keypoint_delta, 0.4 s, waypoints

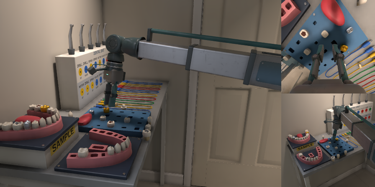R -126 305 871, -16 98 -14, -60 1 80, 24. Base. Camera 1241, 0 30 96, 100 1 0

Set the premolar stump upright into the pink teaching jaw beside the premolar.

R535520733486466429462465401
